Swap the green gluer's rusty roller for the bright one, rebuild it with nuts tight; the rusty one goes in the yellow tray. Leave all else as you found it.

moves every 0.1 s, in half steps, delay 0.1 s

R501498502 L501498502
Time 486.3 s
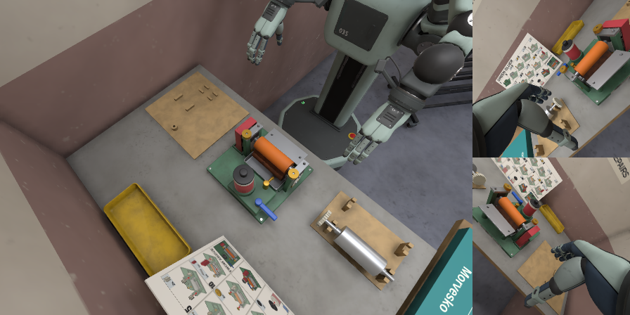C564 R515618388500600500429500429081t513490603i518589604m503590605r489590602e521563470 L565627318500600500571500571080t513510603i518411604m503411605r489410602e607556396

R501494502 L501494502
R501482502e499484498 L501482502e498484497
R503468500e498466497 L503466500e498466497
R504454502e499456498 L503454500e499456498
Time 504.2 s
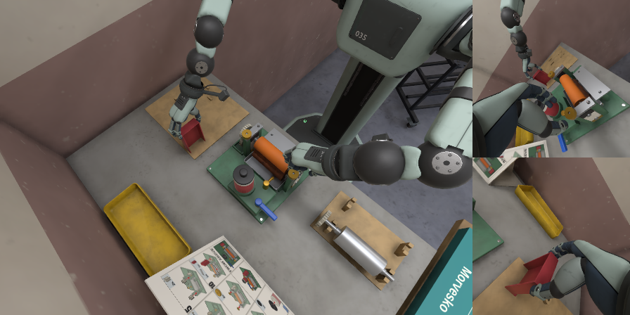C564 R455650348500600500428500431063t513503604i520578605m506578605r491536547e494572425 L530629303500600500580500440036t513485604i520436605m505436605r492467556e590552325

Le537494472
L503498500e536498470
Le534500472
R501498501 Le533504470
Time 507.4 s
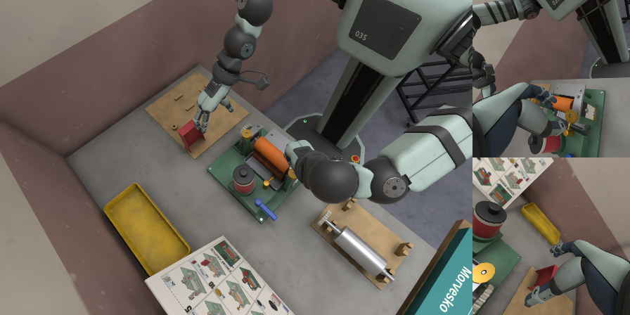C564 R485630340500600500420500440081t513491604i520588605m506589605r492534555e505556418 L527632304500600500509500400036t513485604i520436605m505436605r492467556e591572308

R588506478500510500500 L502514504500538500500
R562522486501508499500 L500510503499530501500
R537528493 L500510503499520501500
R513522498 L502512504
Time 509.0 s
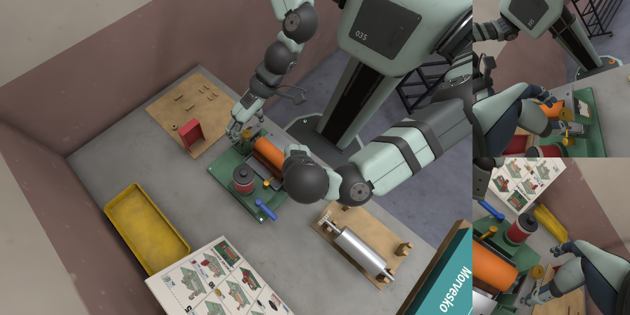C564 R499636337500600501417500445081t513491603i520588605m506589605r492534555e510557408 L527637305500600500485500401036t513485604i520436605m505436605r492467556e585580310

R501500501t500507501i500496501m500497500 Le500500500
R501502501t500511501i500492501m500493500 L504500504
R501502501t500513501i500490500m500490500 L507502504
R501504501t500512500i500490499m500489500 L506506503
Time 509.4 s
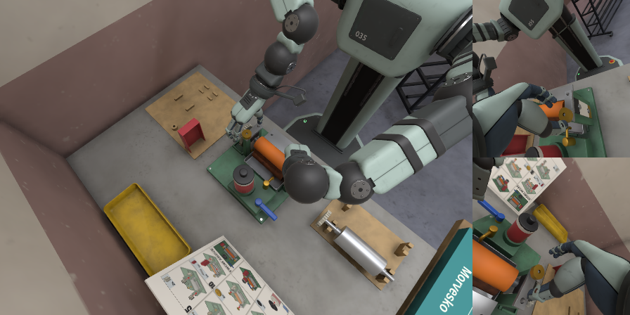C564 R499636337500600501417500445071t513499605i520581606m506584605r492534555e510557408 L528637305500600500485500401036t513485604i520436605m505436605r492467556e586579310

R501506501t500511500i500491500m500489500 L503506503
R501506501t500507500i500490500m500489500 L503506503
R501504501t500507500i500495500m500489500 L503506503
R501506501i500496500m500495500 L503508503
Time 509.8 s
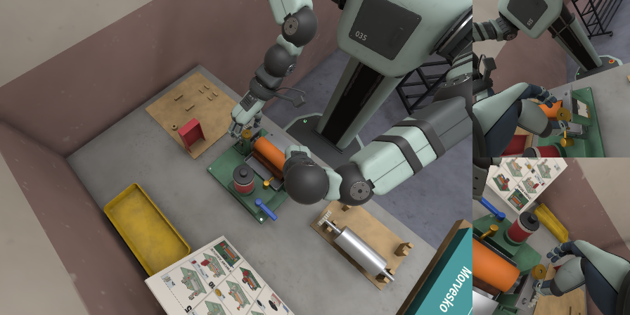C564 R499638337500600501417501445044t513512605i520568605m506568605r492534555e510558407 L528639305500600500485500401036t513485604i520436605m505436605r492467556e586579310

R501506501t500499500 L503508503
R501506501t500504500i500496500m500498500 L503508503
R503506503t499500500i500499500 L503506503
R502508504t500501500i500499500m500499500 L503506503
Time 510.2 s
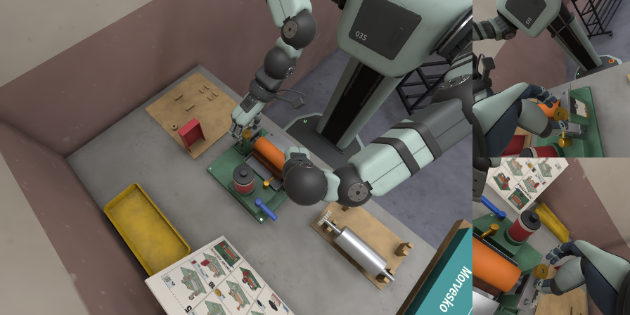C564 R499639337500600501417500445039t513514605i520566605m506565605r492534555e509558407 L528641305500600500485500401036t513485604i520436605m505436605r492467556e585580310

R500508503t500508499i500495499m500495499r500500499 L503508503
R501506501t500501500i500498500m500499500r500499500 L503508503
R501506501 L503506503
R501506501r500500501 L503506503
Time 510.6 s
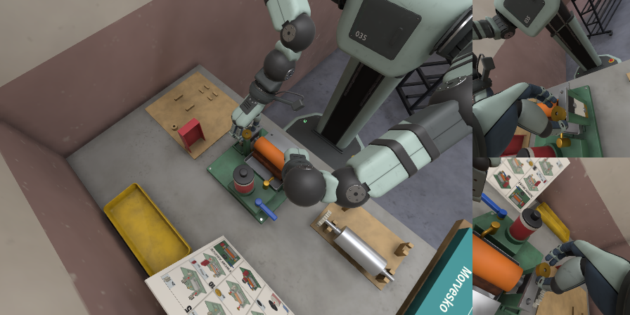C564 R499641337500600501417500445032t513518604i520563605m506562605r492534555e509559406 L528642305500600500485500401036t513485604i520436605m505436605r492467556e585581310

R501504501t500498500 L503504503
R501502501 L503504503
R501502501 L503504503
R503502503
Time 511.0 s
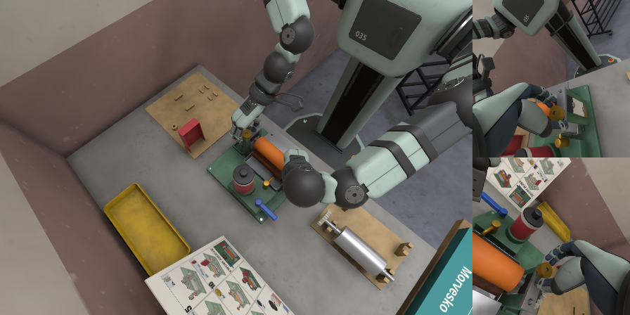C564 R499642337500600501417500445036t512515605i520564605m506563605r492534556e509560406 L528644305500600500485500401036t513485604i520436605m505436605r492467556e585581310

hold
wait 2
Rt500504500i500496500m500496500 Lt500497500i500503500m500503500
Rt500505500i500495500m500495500 Lt500495500i500504500m500505500
Rt500505500i500494500m500495500 Li500504500
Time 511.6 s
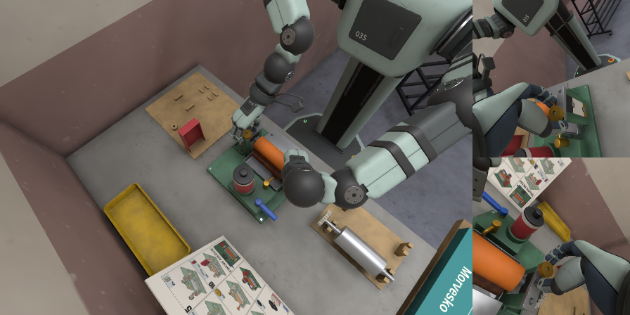C564 R499643337500600501417500445032t512517605i520562605m506562605r492534556e509560406 L528644305500600500485500401033t513484604i520438605m505437605r492467556e585582310

Rt500505500i500494500m500495500 Lt500496500i500504500m500505500
Rt500504500i500494500m500495500 L503500503t500499500i500504500m500505500
Rt500504500i500494500m500495500 Lt500501500i500504500m500505500
Rt500505499i499497499m500497499 Li500504500m500502500
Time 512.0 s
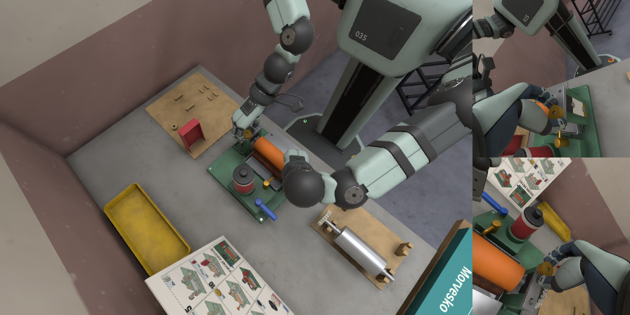C564 R499643337500600501417500445023t512521605i520556606m506557606r492534556e509560406 L528644305500600500485500401026t513481605i520442605m505443605r492467556e585582310

Rt502517495i499492497m499492496r500500498 Li500504500m500499500
Rt503527489i498487495m499487494 Li500504500m500499500
Rt503529487i498485494m499485493r500500497 Lt500499500i500501500m500501500
Rt503529487i497484494m499484493 Lt501488498i499505499m500507498r500499499
Rt503528488r500500498 Lt502479494i499509497m499511496r500500497
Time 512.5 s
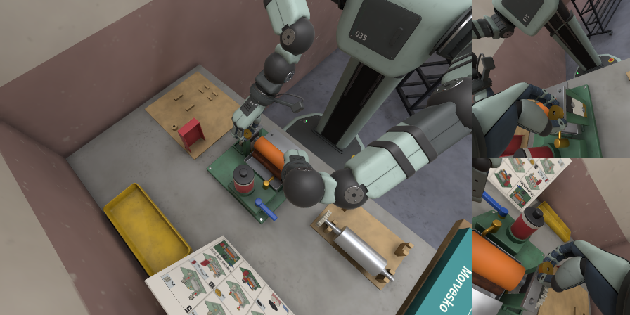C564 R499643337500600501417500445018t513524604i520554605m505556605r492534553e509560406 L528644305500600500485500401024t513481605i520446605m505443605r492467556e585582310

R500498503499492501500r500500498 L501498501500490500500t502478493i499510496m499511495
R500498503499476501500r500500498 L502498504500474500500t501478493i499512496m499512495r500500498
R499498504500450500500 L502498504500448500500t501478493i498512496m500513495r500500498
R499500504501418499500t501529488r500500498 L500496506500418500500t501480494i498510497m500511496r500500498
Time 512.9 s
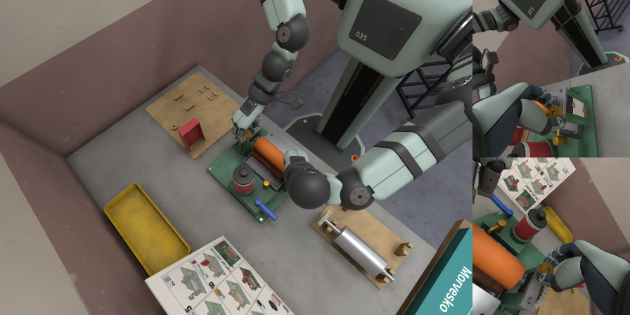C564 R499643337500600500425500434018t514524604i519554605m504555605r492534551e507560408 L528644305500600500499500400019t513478604i520448605m505445605r492466553e586580309

R499500504501396499500e445534583 L499496504501398501500r500500498
R499500504500388500500 L500498503501390501500t503479494r500500498
R499500501499388501500t499529488m501486494r500501498 L499498501500388500500t504479493r500500498
R499500501500390500500 L500498500500390500500t505478492m500512495r500499498
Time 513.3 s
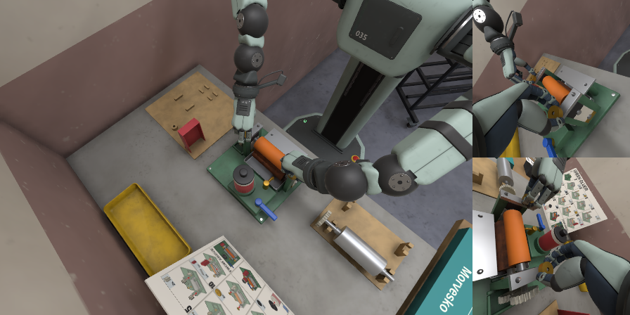C564 R499643337500600501491501400018t515524604i519554605m503554605r492534549e498565424 L528644305501600501569500427019t511478604i520448605m505445605r492466550e596562310

R499500501500390500500 L501498499499392501500t505475491i498511496m500514494r500499498e532446527
R499500501500388500500t498529488r500501499 L503498500500390500500t505473489i498513495m499516493
R499500501500388500500 L503500500500390500500t505472489i498515495r500499499
R499500501501390501500 L504500498500392500500t505473489i498515494m499517492r500499499
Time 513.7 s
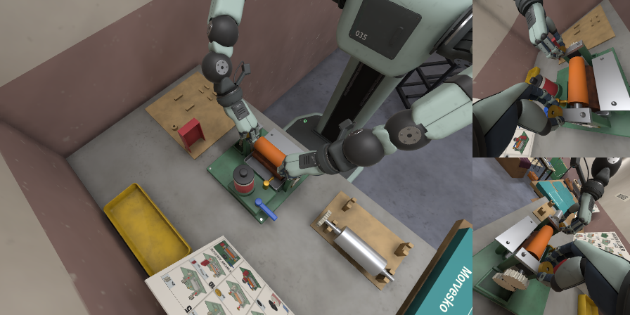C564 R499643337500600500567500426018t515524604i519554605m505555605r492535547e497568420 L528644305500600501600500501018t512476604i520447605m504444605r492465548e603549317

R500498500501390501500 L506500500499390499500
R501498499501390501500 L506502500500390497500
R503498500500388503500t498528487m500485493r500501500 L506502500501390499500
R504496498500388503500 L508502500501390499500
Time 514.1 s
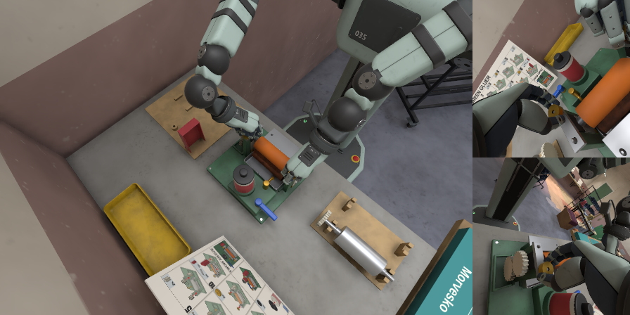C564 R499643337501600500600499499018t514524604i519555605m505555605r492536547e506573399 L527644305500600500568500573018t514476604i521446605m504444605r491464547e594544333

R507496498503412503500 L509502503500412497500
R507496498503456503500 L507502504500456497500
hold
L510502504
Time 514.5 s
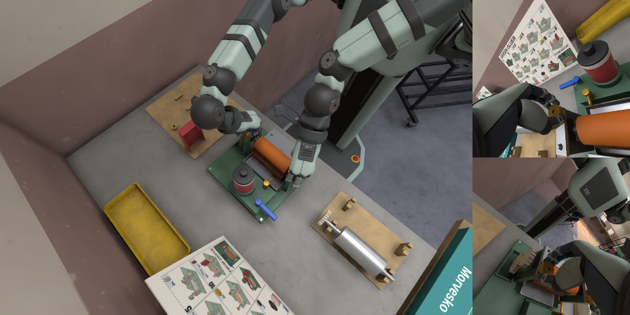C564 R498643337501600500588499547018t511524604i519554605m505556606r492537547e514582386 L527643305499600499524501597017t515476604i521446605m504445605r491464547e584548344

L510502504501500499500t500474489i496517493
hold
hold
R506498503500500500500 L506498500500500500500
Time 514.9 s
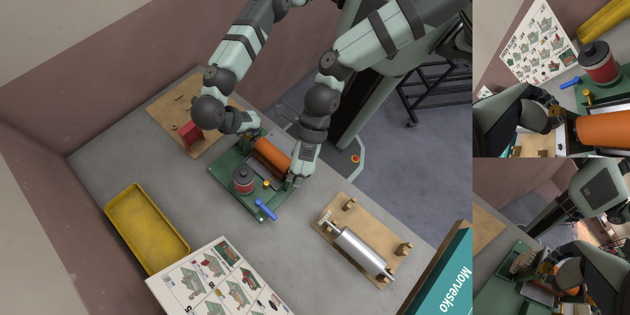C564 R498643337501600500588499547018t511524604i519554605m505556606r492537547e514582386 L527643305499600499524501597018t515476604i519446605m504445605r491464547e583548344

hold
Rt503528489
hold
R508496500t502518494i499491497m500489496 Lt499484495i499511497m501510497
R510496498500502503500t500503499i500499499m500498499 L510502501503502497500t500497499i500502499m500502499
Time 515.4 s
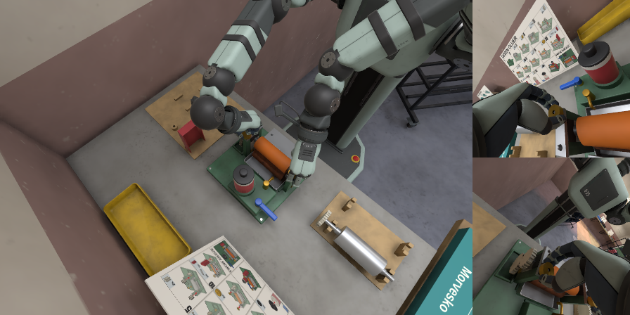C564 R498643337501600500588499547019t510524604i519553605m505556605r492537547e514582386 L527643305498600499524502597018t515477604i519446605m504445605r491464547e583548344

R511496497t500500499i500501500m500501500 L511502502t500501500i500499500m500499500
R511496497499506501500t499500500 L510502504503504497500
R510496498499512501500t499500500i499501500m500501500 L507502501503512497500t499500500i499500500m500499500
R508498500499520501500m500501500 L504502501501522499500t499501500
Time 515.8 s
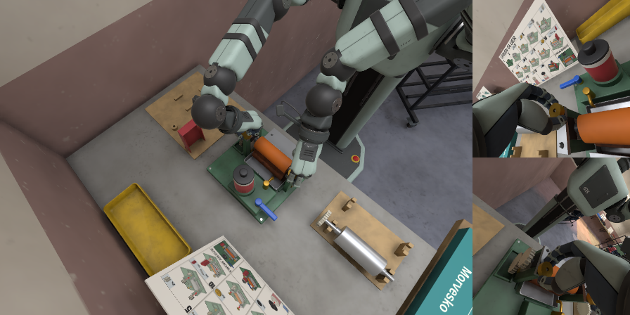C564 R499643337500600500590500544023t510521604i520556605m505557606r492537547e514581386 L528643305499600499526501596023t516478604i520443606m504444606r491464547e584547343

R506498500500540500500t499498499i499503500m500504500 L503500503501540499500t499503500i499498500m499496500
R504500501500574500500t500494499i500507500m500507500r500498503 L503500503501574499500t498507500i500494499m500493500r500501503
R500500503499600499500t502494500m500505500r500499504 L502500504500600500500t497506500i500494499m501494500r500501504
R500498503499612499500t503496501i501504500r500499504 L502498504501610501500t498503500i501495499r500501505
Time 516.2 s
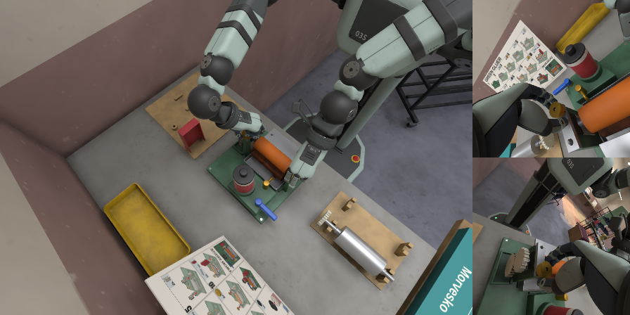C564 R499643336500600500600500505032t510517604i519561605m505562606r492535549e510576392 L528644304501600500563500578031t515483604i519439605m504439605r492465549e590544338

R500498503499612499500t502499501r500499505 L500496503501612501500i501499500r500501505
R500498503499610499500t501501500 L500496500500612503500t499500500
R499498501499612499500r500499503e465492590 L500498500499612501500r500500503
R500498500499612499500 L500498500500614500500
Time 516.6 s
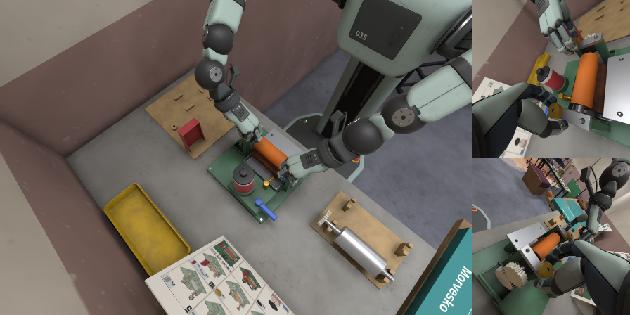C564 R499643337500600501570500429036t512515604i520563605m505564606r492534554e500568413 L528644305500600500600500506035t513485604i520436605m505437606r492466554e602546321

R499500501499610501500r500500501 L500498500500612500500r500500501
R500498500499612501500 L503498500501614501500
R503498500497610500500 L503500500501612501500
R503498500499612499500e527476457 L503500500500612500500
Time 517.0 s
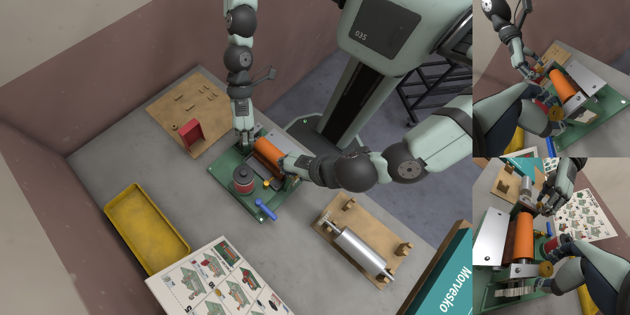C564 R499643337500600501495501400035t512515604i520563605m505564606r492534555e497565425 L528643305500600500571500429035t513485604i520436605m505437606r492466556e600557312

R501496499500612500500 L504500501499612499500
R501498499499610501500 L504500501499610499500
R504498498499612501500 L504500498499610499500
R504498498500610500500 L504500498499608499500e432590538
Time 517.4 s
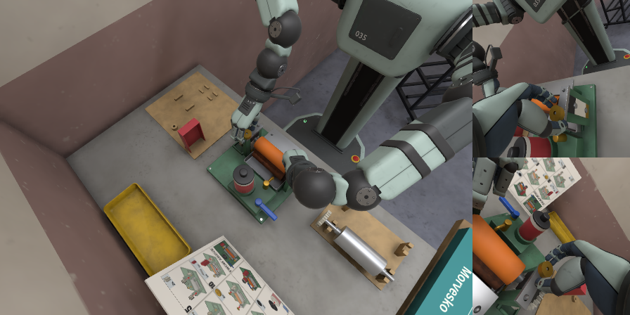C564 R499643337501600500423500437035t512515604i520563605m505564606r492534555e506559412 L528644305500600500494500400035t513485604i520436605m505437606r492466556e588577309

R503498500500594500500e583502402 L504500504500592500500e442554547
R503498503499554501500 L503496508501552499500
hold
hold
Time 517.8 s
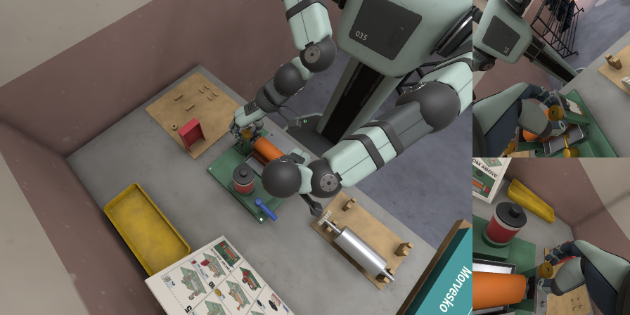C564 R499642337500600499401500486035t512515604i520563605m505564606r492534555e521558394 L528644305500600501444501417035t513485604i520436605m505437606r492466556e577590316

hold
hold
hold
R501500501
hold
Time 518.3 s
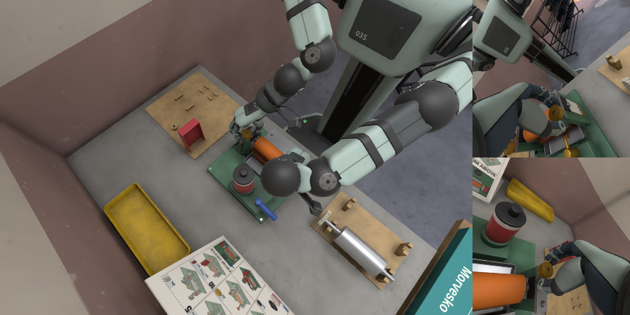C564 R499643337500600500401500486035t512515604i520563605m505564606r492534555e521558393 L528644305500600501444501417035t513485604i520436605m505437606r492466556e577589316

hold
Rt501501500i500499500m500498499 Lt500499500i500501500m500502500
Rt501504500i500496500m500495499 Lt500496500i500504500m500505500
Ri500495500m500495500 Lt500495500i500505500m500505500
Rt500504500i500495500m500496500 Lm500506500
Rt500504500i500495500m500496500 Lt500496500i500504500m500506500
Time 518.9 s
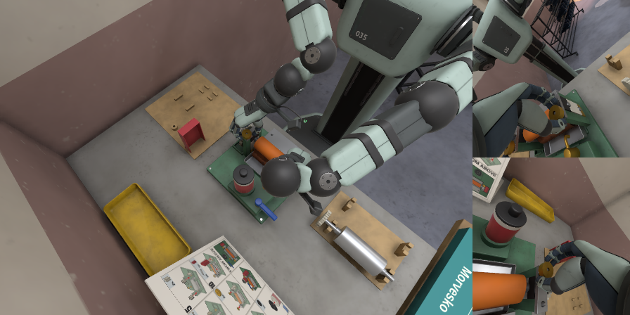C564 R499643337500600500401500486028t513519604i520559605m505559605r492534555e521558393 L528644305500600501444501417027t513481604i520440605m505441606r492466556e577589316

Ri500495500m500495500 Lt500496500i500504500m500506500
Rt500503500i500495500m500500501 Lt500501500i500504500m500501499
Rt500502500i500499500m500499500 Li500504500m500500499
Rt500508498i499496499m500496498r500500499 Li500504500
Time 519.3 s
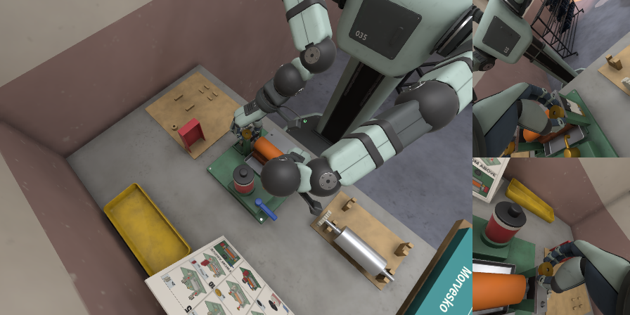C564 R499643337500600500401500486023t513521604i520556606m505557606r492534555e521558393 L528644305500600501444501417024t513481604i520446605m505444605r492466556e577589316

Rt501514496i499493497m500493496r500500497 Li500505500
Rm500493497 Lt500497500i500501500m500502500
Rt501514497i499491498m500492498 Lt500492499i499502499m500504499r500500498
Rt501514496r500500498 Lt500491499i499503499
R501498501500488500500r500500498 L503498503499486501500t501491498i499504498m500505498r500500497e504488498
R501498501500468500500t502515496m499492497r500500498 L503498503499468501500t501490497i499505498
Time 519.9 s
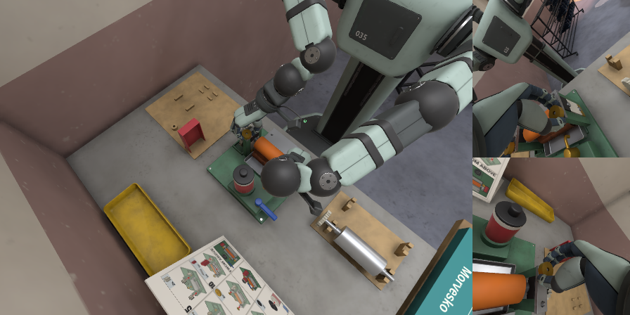C564 R499643337500600500401500485021t512522604i520555606m505556605r492534552e521558393 L528644305500600500445501416021t513479605i520447605m505444605r492466554e577589316

R500500503500438500500i498491497r500500498 L504498504500438500500t501489497i499506498m500507497r500500498
R500500503503408500500t502516496r500500498 L503498503500408500500r500500498
R500500503503394500500t501517495r500500498 L502498504500392500500t501488497r500500498
R502500504500390500500r500501498 L502496504501388501500t502487496i499507498m499508497r500500498
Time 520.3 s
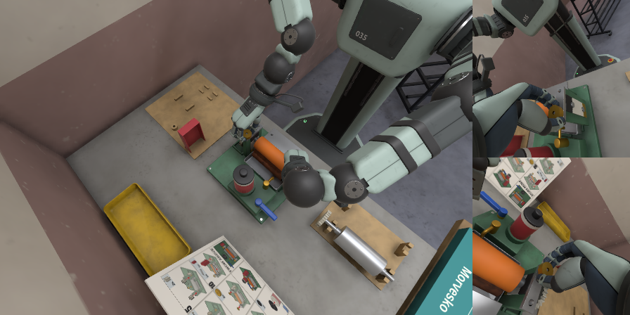C564 R499643337500600501430501429020t514522604i520555605m504555605r492534549e510555410 L528644305500600499506499400020t512478604i520447605m505444605r492466551e589574309

R500500503500388500500 L501496501501388501500t502485496r500500498e574426485
R499500504500388500500 L501496501501388501500i499507498m500509497r500499498
R500500503500390500500 L503496500500390500500r500499498
R499502501500388500500r500501499e477538498 L503496500500390500500
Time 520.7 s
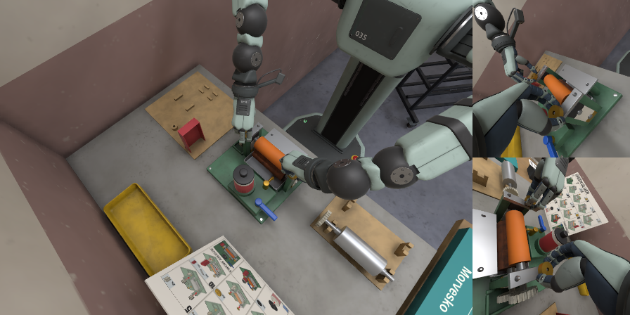C564 R499643337500600500495500400020t514522604i520555605m504555605r492535548e501559422 L528644305500600500571500430019t512477604i520447605m505444605r492466549e601562307

R499500501500388500500 L503498500501390501500
R500500503501388501500 L503498500501390501500m499510496r500499499
R501500501501388501500 L504498498501388499500
R501500501501390501500t499516495i499490497 L506500500501388499500e459472552
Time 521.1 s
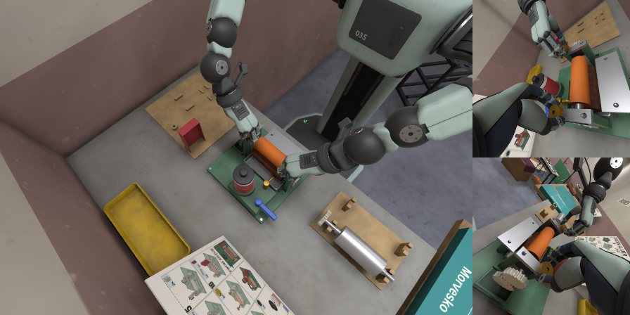C564 R499642337500600500578500437020t514522604i520555605m504555605r492536547e500567413 L528644305500600501599500515019t513476604i520446605m505443606r492464547e607550314

R504500501501388501500 L506500500499388499500
R504500501503388503500 L506500500500390497500
R506498500503386503500 L506502500500388497500t500488497i498510497
R508498500504392501500 L508502500500390500500
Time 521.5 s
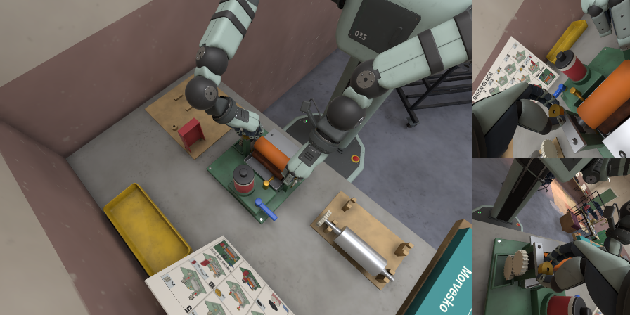C564 R499643337500600499599500516020t514523604i520555605m504555605r492536547e509576393 L527643305500600500555500583019t514477604i520446605m505444605r492464547e592547329

R508498500504426501500 L509502503500424500500
R508498500503468503500t498516495 L509502503500466497500
L509502503500492497500
hold
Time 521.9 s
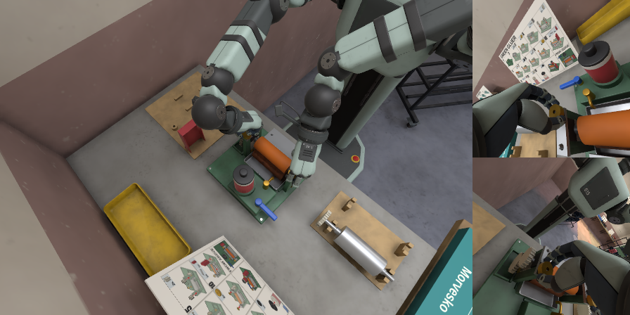C564 R498643337501600500588500547020t514522604i520555605m504555605r492536547e513583387 L527643305499600500524500597019t515477604i520446605m505444605r492464547e585550335

L504498501500500500500t498486496i498509497
hold
hold
hold
L504498501500500500500
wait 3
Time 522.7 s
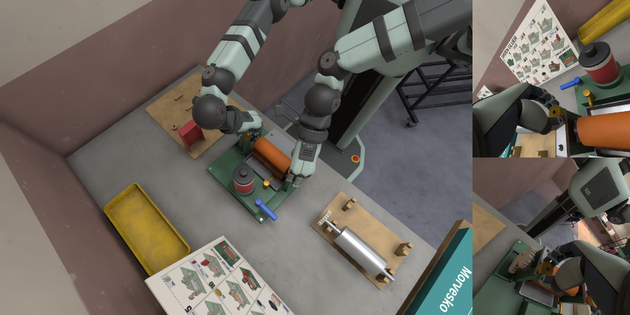C564 R498643337500600500588500547020t513522604i520555605m505555605r492536547e513583387 L527643304499600499524501597019t514477604i520447605m505445605r492464547e585550336

hold
Rt499509498i499495499m500497499 L507500501501500499500t499492498i500504499m500505498
R508498500500502500500t500501500i500499500m500499500 L509502503503502497500t500499500i500501500m500501500
R508498500500506500500t500499500i500501500m500501500 L509502503503504497500t500501500i500499500m500499500
R507498501501510501500 L509502503501508499500
R506498503501518501500t499500500i500501500m500502500 L509502503501518499500t499501500i499500500m500499500
R506498503500532500500t500500499i500501500 L506502503501532499500t499501500i499500500
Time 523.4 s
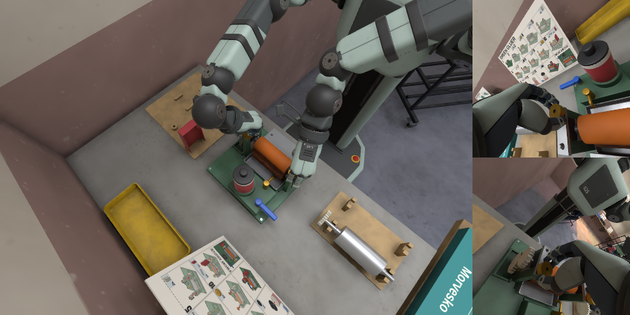C564 R499643337500600500590500544023t514520604i520556605m505556605r492536547e513582387 L528643305499600500527501596023t515479605i521444606m505443606r492464547e586550335

R503498503500564500500t500496500i500505500m500505500 L503502503501564499500t499505500i499497500m500496500
R502498504500596500500t500495500i500507500m500506500r500499504 L503502503501594499500t499507500i499493499m500494500r500501504
R500498503499610499500r500498505 L503498506500608500500t499505500i500492499
R500498503497612500500t500499500m501503500r500498507 L502498504499612501500t499502500i500495500r500501505
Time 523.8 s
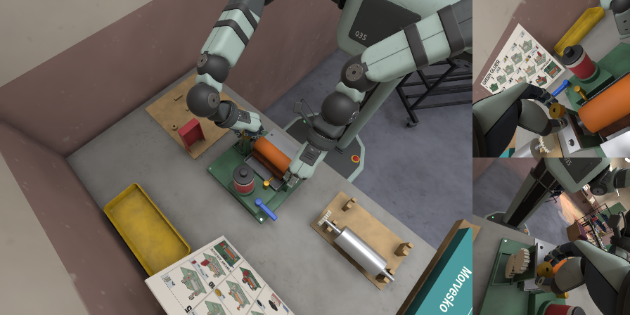C564 R499643337500600501600500500031t513517604i520560605m505560605r492536547e507574396 L528644304500600500566499575030t514483605i520440606m505439606r492465548e595547327

R499498501497612500500 L500498503499614501500i500499500r500501504
R499498501499612499500t500501500r500500503e472474586 L500498500500614500500r500501504
R499498501499610499500r500500502 L500498500501614501500
R499498501497610500500 L501498501501614501500
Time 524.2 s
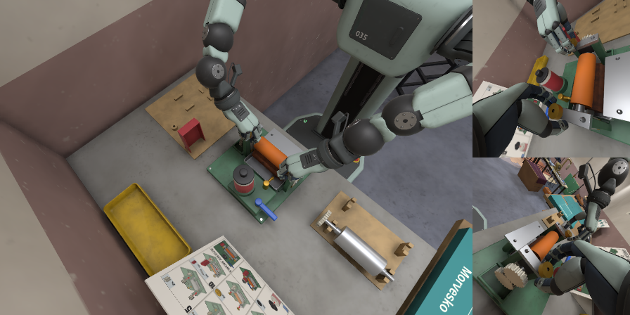C564 R499643337500600501567500425035t513515604i520563606m505563605r492534554e500565416 L528644305501600499600499502036t513485605i520436605m505437606r492466554e608551313

R500498500497610500500 L503500500500612500500
R500498500499612499500 L503500500500612500500
R501498499500612500500 L501500501500612500500
R501498499499610501500 L503500500500610500500
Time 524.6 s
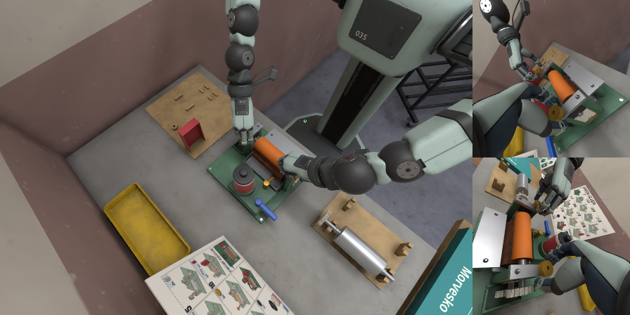C564 R499643337501600500490501401035t513516604i520563606m506563605r492534555e501559423 L528643305500600500567500426036t513485605i519436605m505437606r492466555e601561308

R501498499499608501500e555482414 L504500501500610500500
R503496497499610501500 L503500503499610499500
R503498500500612500500 L503500503499610499500e425588537
R503498500500604500500 L504500501499602499500
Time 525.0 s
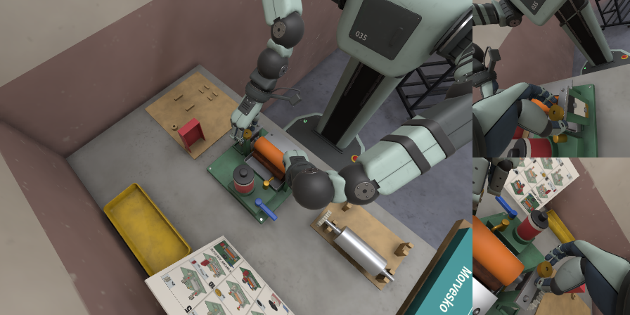C564 R498642337500600500414500448035t513516604i520563606m506563605r492534555e516555401 L528644305500600500480500402036t513485605i519436605m505437606r492466555e582582312

R504498501500566500500 L503498506500564500500
R504500501499524501500 L503498506499522499500
R503500503
R503500503500500500500
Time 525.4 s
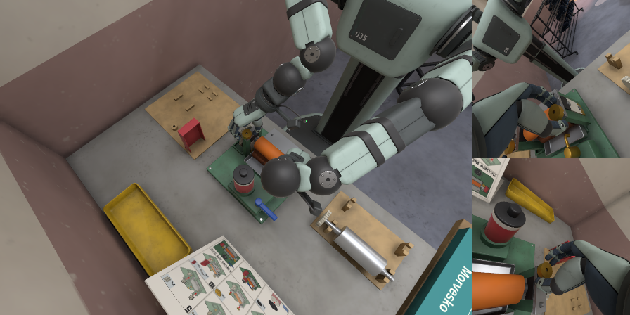C564 R498642337500600500401500486035t513516604i520563606m506563605r492534555e522557393 L528644305500600500444500417036t513485605i519436605m505437606r492466555e577588316

Rt500502500i499498500m500499500 Lt500498500i500501500m500502500
Rt500505500i499494500m500495500 Lt500495500i500505500m500506500
Lt500495500
Rt499504500i500494500m500495500 Lt500495500i500504500m500506500
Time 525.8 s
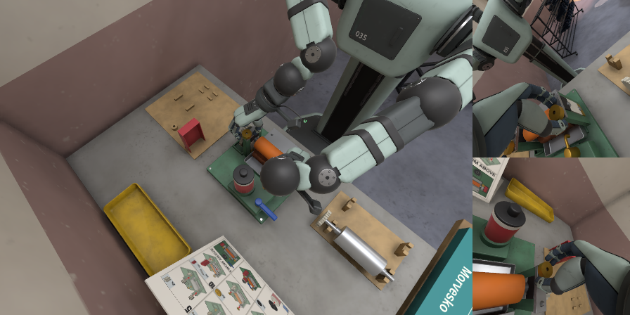C564 R499642337500600500401500486029t513518604i520560606m506560605r492534555e522557393 L528644305500600500444500417030t513482605i519439605m505440606r492466555e577588316

Rt499504500i500494500m500495500 L504498504t500495500i500504500m500506500
Rt500504500i500494500m500495500 Lt500501500i500504500m500506500
Rt500499500i500499500m500498500 Li500504500m500504499
Rt500506499i500496499m500498499 Li500504500m500501499
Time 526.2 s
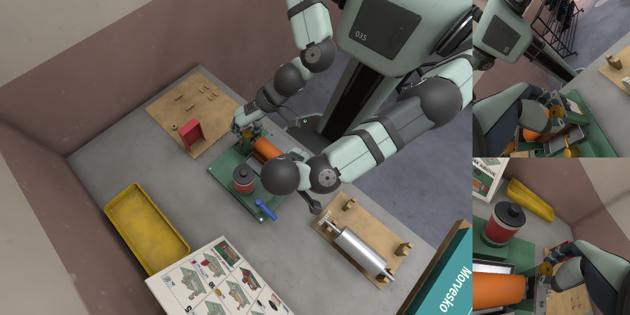C564 R498642337500600500401500486022t513521605i520555606m506556606r492534555e522557393 L528644305500600500444500417024t513482605i519445605m505446606r492466555e577588316

Rt501513497i499493498m499495498r500500498 Li500504500m500500499
Rt501518495i499491497m499493497 Li500505500
Rr500500497 Lt500494499i500501499m500503499
Rt501517495i499490497m500491497 Lt501487497i499504498m500507498r500500498
Rr500500498 Lt501481495i499507497m500509496
Ri498490497r500500498 Li499508497m500509496r500500497
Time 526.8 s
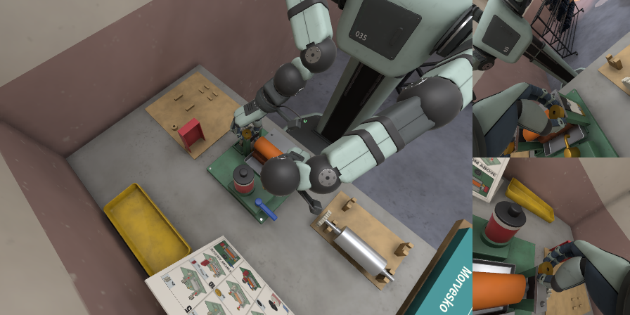C564 R499643337500600500401500486019t513523604i521554605m505555605r492534552e522557393 L528644305500600500444500417021t513480604i520447605m505446605r492466554e577588316

R500498503500498500500r500500498 L503498503500498500500
R500498503500484500500 L504498504500484500500i499508498r500500498
R500498503500464500500r500500498 L504498504500464500500m499509497r500500498
R500498503500432500500 L503496503500432500500r500500498
